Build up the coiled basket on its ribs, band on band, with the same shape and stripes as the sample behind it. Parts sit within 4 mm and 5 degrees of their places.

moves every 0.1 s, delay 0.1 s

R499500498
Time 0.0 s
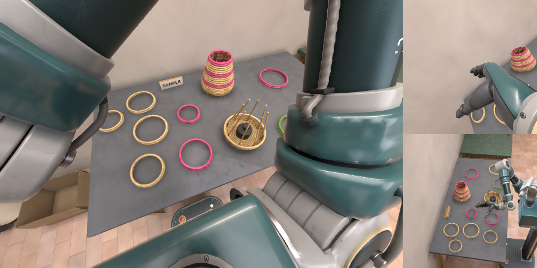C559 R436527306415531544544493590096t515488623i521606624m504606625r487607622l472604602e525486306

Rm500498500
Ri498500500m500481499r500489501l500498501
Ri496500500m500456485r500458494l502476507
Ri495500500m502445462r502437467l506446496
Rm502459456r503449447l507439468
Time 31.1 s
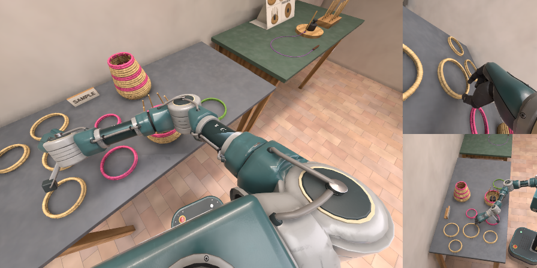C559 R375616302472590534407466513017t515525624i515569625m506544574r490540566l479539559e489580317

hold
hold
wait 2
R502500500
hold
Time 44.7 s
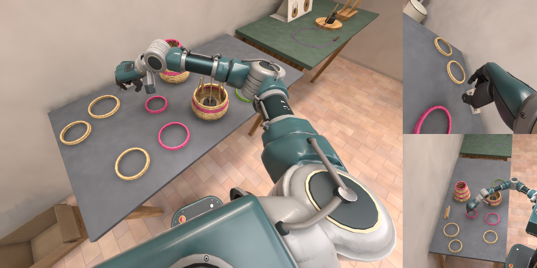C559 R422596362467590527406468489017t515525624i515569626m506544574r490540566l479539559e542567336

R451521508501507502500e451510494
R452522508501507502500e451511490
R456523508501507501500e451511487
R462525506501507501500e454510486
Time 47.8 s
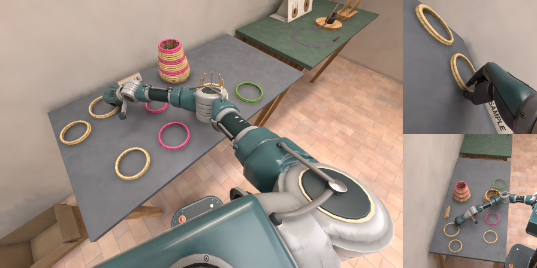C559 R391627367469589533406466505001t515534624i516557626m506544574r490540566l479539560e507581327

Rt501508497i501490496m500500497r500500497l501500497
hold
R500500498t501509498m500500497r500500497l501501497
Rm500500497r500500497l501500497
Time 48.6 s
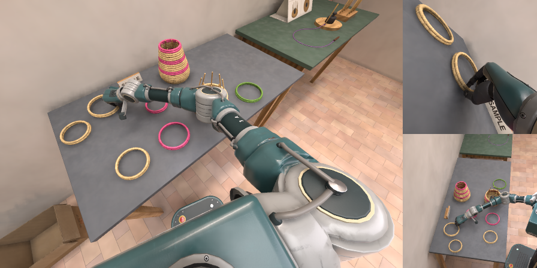C559 R391628367469589533406466505000t514535624i516556625m506544568r490540560l479540554e507581327

hold
Rm500500497l500501498
R500495497m500500497r499501498
R500486497
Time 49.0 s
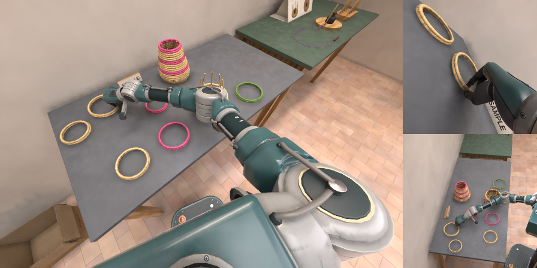C559 R391628367469589533406466506000t515535624i516556625m506544565r491541558l479540552e507581327

R506473498500499500500t501507498i501493497m500501498r499501499l500501499
R516463497500498500500t500504499i500496499m500501500r500501500l500501500
R528460495500497499500m500500502r500501502l500500502e533481516
R536460493500495499500m500499504r500500503e540479516
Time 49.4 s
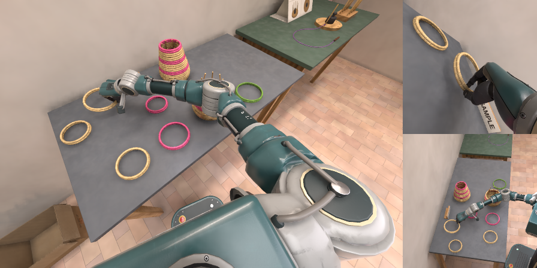C559 R396616366469589532406466503001t515535624i516556626m506545563r490542556l478541551e512577330

R541460493500494499500i501494498e544479514
R542461492500494499500t500506499i501493498m500500501
R542461492499495499500t500507498m500500499r500500499
R541461492499495499500t501508498i501492498m500500498r500501498l501500499
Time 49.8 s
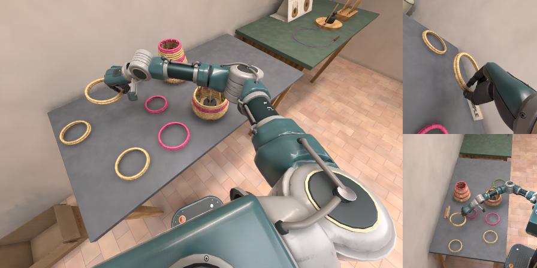C559 R413599364467589530406467496000t515535624i516555626m506544566r490542559l478541553e530569336

R542461493500494499500t501509497i501491497m500500498l500501498
R542461493500494499500m500501498r500501498
R544463493499494499500t501510497i502490496
R546467494499494498500
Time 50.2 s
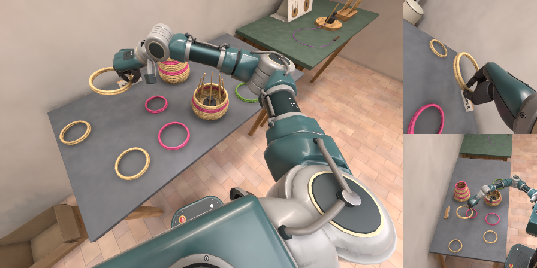C559 R431583361466590528406468488000t515535624i516555626m507545564r490543557l478542551e548562337

R549472495500494498500e540490491
R552477497500494499500e541493488
R554483498499494499500e542496485
R556490499499494499500
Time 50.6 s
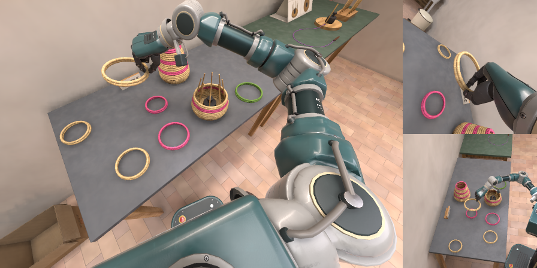C559 R452572360465590525407469480000t515535624i517554625m507545564r490543556l478542551e565558333

R556494501500494499500
R557498503500494499500
R556501504499494498500
R555502506499494498500
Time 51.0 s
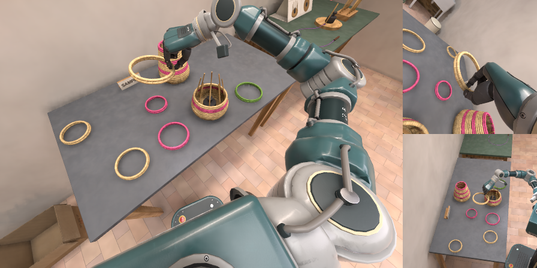C559 R476570362464590523409470472000t515535624i517554625m507545564r490543556l478542551e582558325

R552503508499495499500e527498479
R550504510500495499500
R549505512500496499500i501492497m500500499r500500499
R546506513499496499500
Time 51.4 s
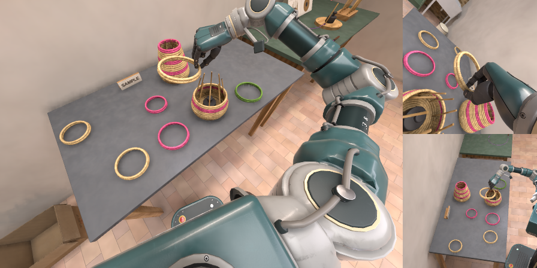C559 R498571366463591520411471466000t515535624i517554625m506545564r490543556l478542551e593558316

R544507514499496499500t501509498i501493498
R542507514500496499500t501510497i501492497
R537505513500497499500i501491497
R529504510500498499500
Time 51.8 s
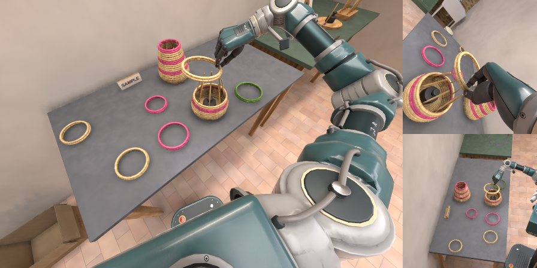C559 R517575373463591517413472461000t515536624i516555626m507545563r490543556l478542551e598558312

R518503505500498499500t501508498i501492498
R507501501i501491497
hold
R499499499
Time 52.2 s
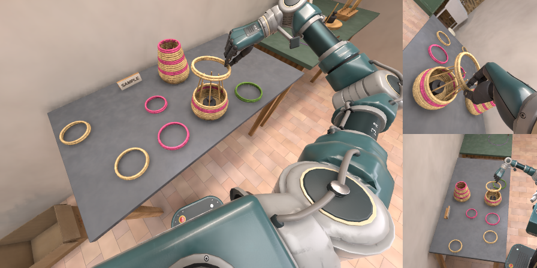C559 R523576375463591516413472459000t515536624i516555626m507545563r490543556l478542551e598559311

hold
R499500499501499499500
R498503500502496499500i501494498
R498505501502494499500t501505498i501497499m500499502r500500501l501499501e495499505
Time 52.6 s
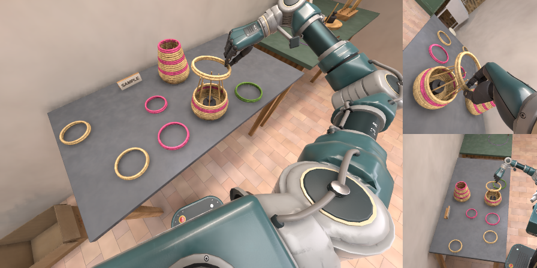C559 R523576375463592517414473458000t515535624i516555626m507545563r490543556l478542551e598559312

R498507502503492498500m500499503r500499503l501499502
R498512502503492498500i501495499m500499504l501499503
R498521501502493498500r500499503
R499530500502496499500
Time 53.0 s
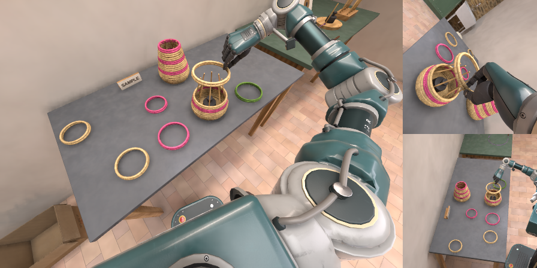C559 R523581377463592516418477447000t515536624i517556626m507544566r490542559l479541554e595559314

R499538499501498499500
R500537499
R500530499
R499521498
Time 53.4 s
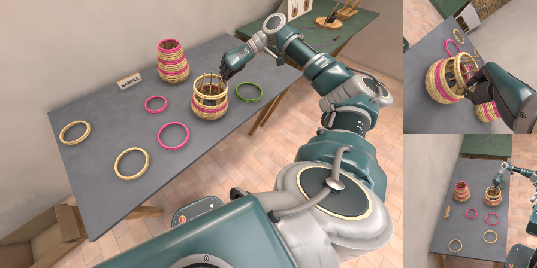C559 R523596377464592516419478445000t515535624i517556626m507544567r490541560l479541554e595563314

R499514498
R499509498t500502500i500497499
R499505499t501500500i500499500
R500502499t500499500i500501500
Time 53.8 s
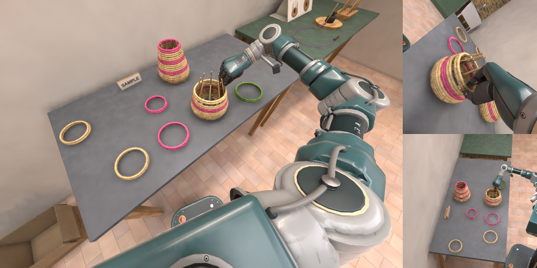C559 R522602377464592516419478445000t515535624i516556626m507544567r490541560l479541554e595565314

R501500500t500499500i500502500
Rt500498500i500502500
Rt500497500i500503500
Rt500495500i499508499m500500502r500500502l500500502
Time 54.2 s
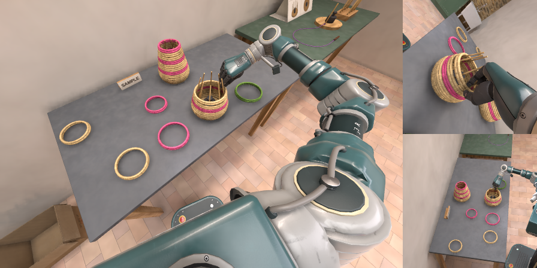C559 R523602377464592516419478445003t515533624i516558627m506544567r490541560l479541554e595566314

Ri499506499m500501504l500498503
Rt500499500m500501505r500500503
Rm500501506l501499503
R500495499m499500505r500500502
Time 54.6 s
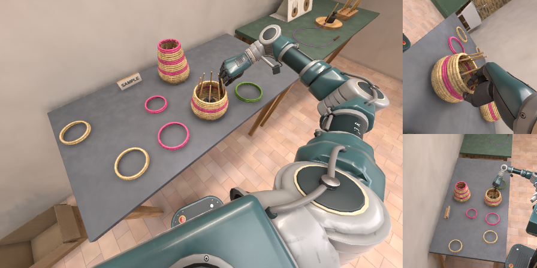C559 R523602377464592516419478445010t515529624i515565626m506544571r490541563l478539557e595566314

R501488500i500499500m499500505r500500502
R509481504m500499504l500500501
R519478509m500499501r500499501e498490504
R519471507500501500500m500500498r500499501
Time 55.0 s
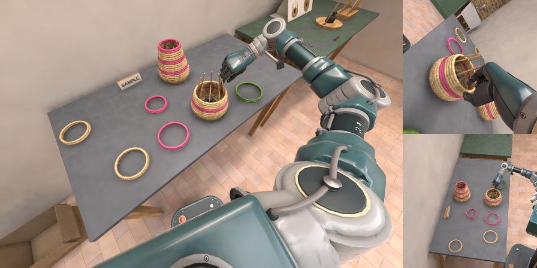C559 R526597379464592516419478445009t515530624i516564626m506544577r490541565l479539559e595564314

R510461499499504501500t500499500m500500498
R495457487498506501500t500494500i500506500m500500498
R481457476498507501500i499506500
R472464468498508501500
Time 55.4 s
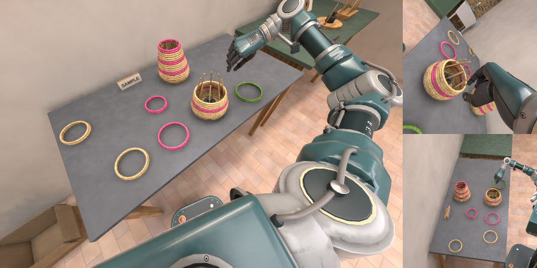C559 R528581377464592517416476451013t515527624i516566626m506544575r490540566l479539559e596560313

R467472464498508502500
R464482461498508502500
R462490459498508502500
R461496457498508502500
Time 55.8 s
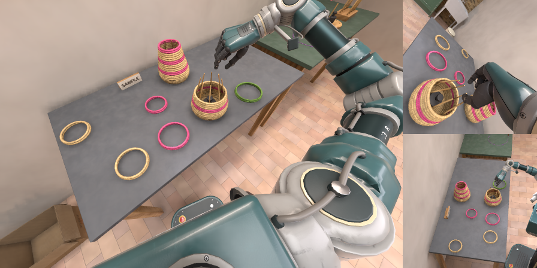C559 R514571362465592518412474462017t515524624i515569626m506544574r490540566l479539559e602557308

R461500457497507502500e507495492
R462507459497507502500
R464515461498508502500
R469525465498508502500
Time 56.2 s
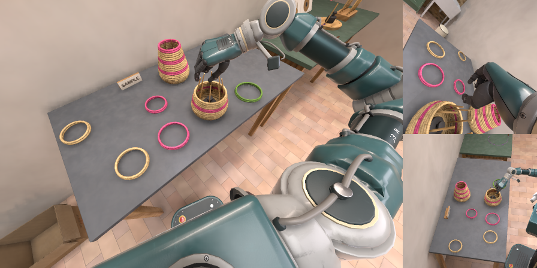C559 R499572345465592519408471473017t515524624i515569626m506544574r490540566l479539559e604555305

R474532471498507502500
R480539477498507502500
R484542482498506501500
R489543487499506501500
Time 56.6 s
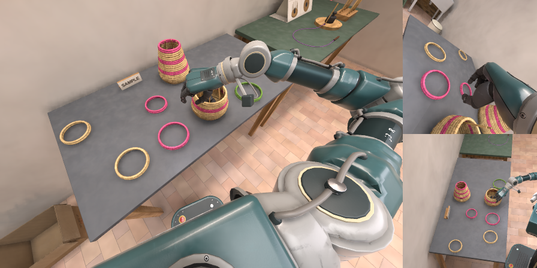C559 R489587334465592520407468484017t515524624i515569626m506544574r490540566l479539559e605557304

R491544489499505501500
R492544490499505501500
R492544491499505501500
R493538491499504501500
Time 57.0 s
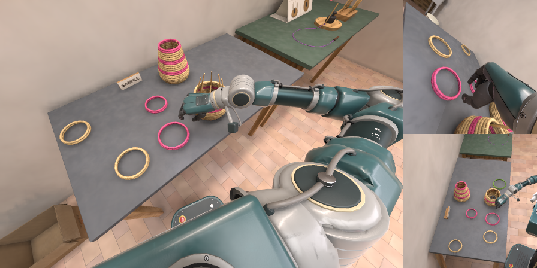C559 R485605330466592520406467492017t515524624i515569626m506544574r490540566l479539559e604562304

R495529493499503500500e497508502
R497517495500502500500
hold
R499501498
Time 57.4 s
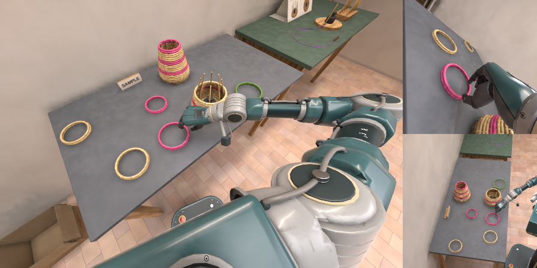C559 R484617328466592520406466497017t515524624i515569626m506544574r490540566l479539559e602566305

hold
hold
R500503499
R499508499
R499514500
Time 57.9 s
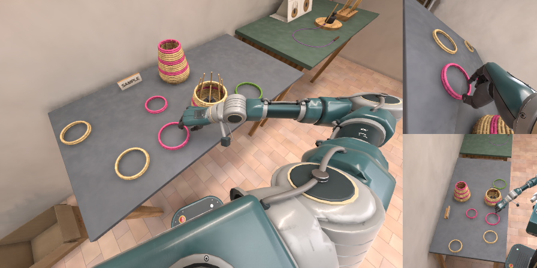C559 R484617328466592521406466497017t515524624i515569626m506544574r490540566l479539559e602567305

R499519500i500498500
R499519499t500501500
R498515498t500505500i500494499m500500499r500500499l500500499
R499511498t500502500i500496500m501500500r500500501l500501500
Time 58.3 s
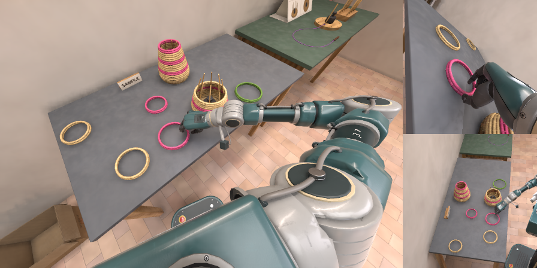C559 R483624328466592520406466497017t515524624i515568626m506544574r490540566l479539559e601570306

R501507499t500504500i500495500m500500501
R503504499t500504500i500496500m500500501r500500501l500500501
R503503499i501494500
Rt500503500i501495500
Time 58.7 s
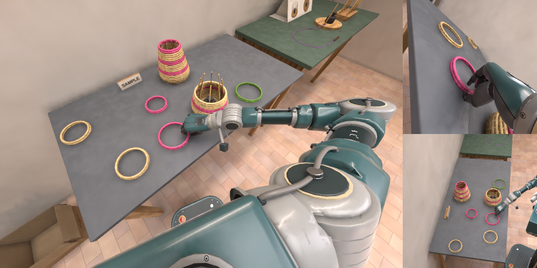C559 R484628328466592521406466497009t515529624i515562626m506543575r490540566l479539559e601571305

Rt500503500i501495500
Ri500494500
Rt500503501i500495500
Rt501500500i500497499
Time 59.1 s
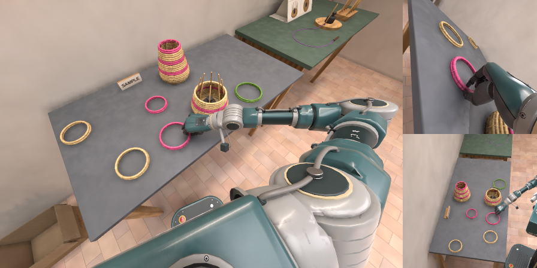C559 R484628328466592521406466497002t515533624i516557626m506543575r490540566l478539560e601571305

Rt501505498i501494497m500500498r500500498l501500498
Rt501507497i501492496m500500497r500500497
R499495498m500500497l501500497
R499486498t501508498i501492498m500500497r500500497l501500497
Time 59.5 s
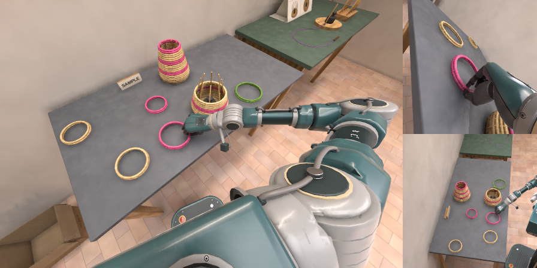C559 R484628328466592521406466497000t515534624i516555625m506544573r490540565l479539558e601571305

R501473501500500500500t501505499i501496499m500500497r500500497
R504462505500498500500t500504500i500497500m500500497r500500497l500500498
R507454510500496499500m500500497r500501498l500501499
R510450514500495499500t500504499
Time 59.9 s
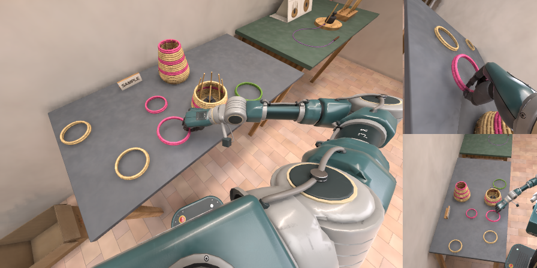C559 R486618329466592520406466496000t515534624i516555626m506544569r491540561l479539555e603566304

R512449516500494499500i501496498l500501500
R513449516500493499500
R513450516500493499500
R513450517499493499500t501506498i501495498r499501499l500500499
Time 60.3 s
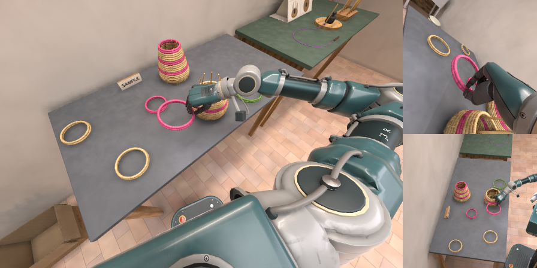C559 R491597336466592518406468487000t515534624i516555625m506544567r491541560l479540555e606558303

R516452521499493498500i501494498m500500499
R519456524500493498500t501507498i501493498m500501498r499501498l500501498
R524466530500493499500t501508498i501492498m500501497r500501498
R530479536500493499500r500501498l500501498e494496509
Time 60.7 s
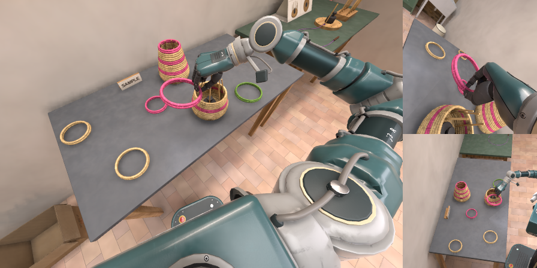C559 R498577345466593514407470477000t515534624i517555625m506544566r490542559l478541554e604556305

R532493538500493498500m500500498r500501498
R532501538500494498500
R530508536500495498500
R528511533500496498500
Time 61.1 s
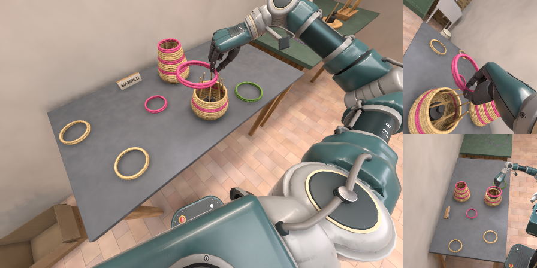C559 R511571361466593511410471468000t515534624i517554626m507545564r490543557l478542552e601555309

R523511527500497499500
R517509520501497499500
R510505511
R504502504t501507498i501494498
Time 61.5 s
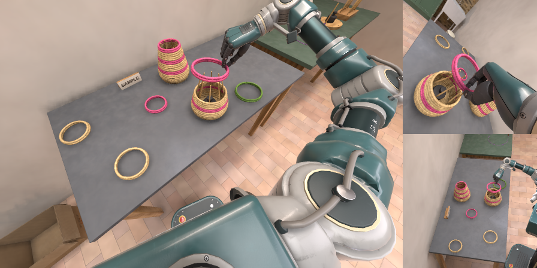C559 R521575374466594509412472463000t515534624i517554626m507545564r490543557l478542552e596557313

Rt501504499i501496499m500500501r500500501
Ri500497499m500500502r500499502l501499502
Rm500499503
Rr500499502l501499502
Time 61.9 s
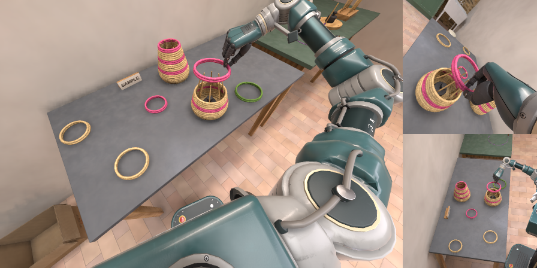C559 R522576375467594509412472462000t515534624i517555626m507545565r490542558l478541552e596557314

Rm500500502
R498498499
hold
hold
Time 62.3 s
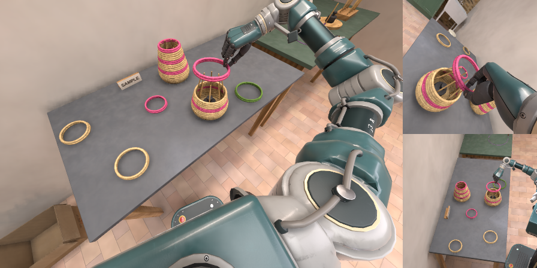C559 R522576375467594509412472462000t515534624i516555626m507544567r490541559l479540554e596557314

hold
R500503499500497500500
R499506500501495501500
R498511500501492501500
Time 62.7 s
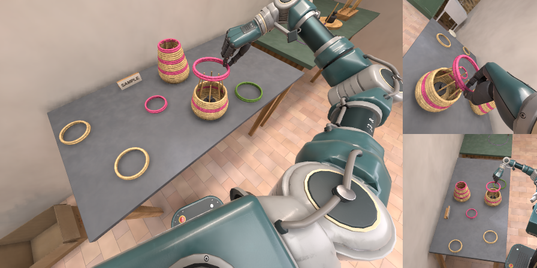C559 R522576376467594509412472461000t515534624i516555626m507544567r490541560l479540554e595557315

R498516500501492501500
R499527500501494501500
R500535499
R500533498e501507498
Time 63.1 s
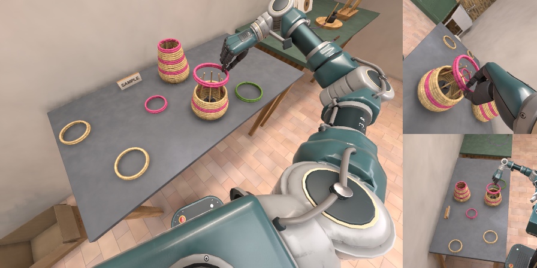C559 R522584376464593507417471452000t515534624i516555626m507544567r490541560l479540554e593560316

R500525498
R500517498
R500512498t500503499i501497499r500500501l500500501
R499508499500500499500t500501500i500499500r500500501l500500501
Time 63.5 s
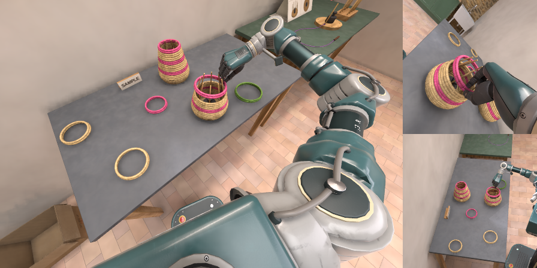C559 R522596376464593507417471452000t515534624i516555626m507544567r490541560l479540554e594563315

R498505500t500499500i500501500r500500499l500500499
Rt500499500r500500499l500500499
R499500500t500498500i500502500
Rt500497500i499503500
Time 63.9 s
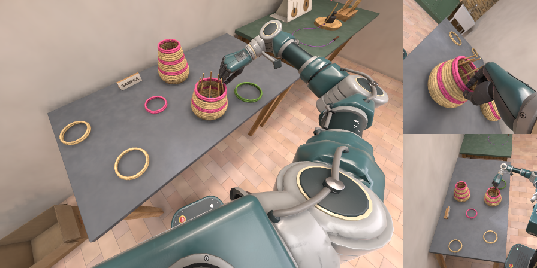C559 R522598376464593507417471451002t515533624i516557626m506544567r490541559l478540554e593564315

Rt500495500i499507499m500500501r500500501l501500501
Rm500499504r500499503l500500502
Rt500499500m500498505r500499505
R499498499t500501500m500499506r500499505l500500502
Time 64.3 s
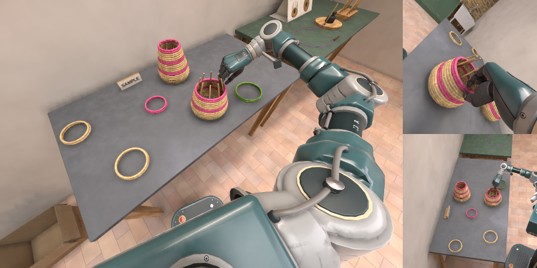C559 R522598376464593507417471451009t515529624i515562625m506543568r490541560l479540555e593564315

R499492499m500500505r500500502
R502485500m500502505r500500502l500500502
R511479505
R521476509l500500502
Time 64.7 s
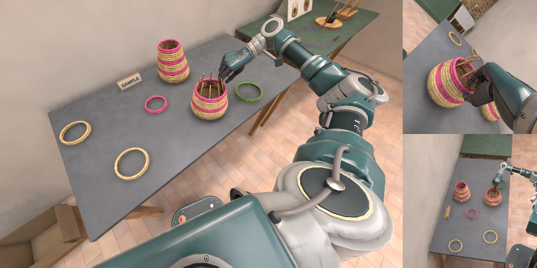C559 R523596377464593507417471452009t515530624i515564625m507542575r490540565l478540557e593563315

R522468509500501500500m500500499
R516460505t500496500i500504500
R498457493500502500500t500495500i500505500m500500498l501499501e501485502
R480461481499503500500t500495500
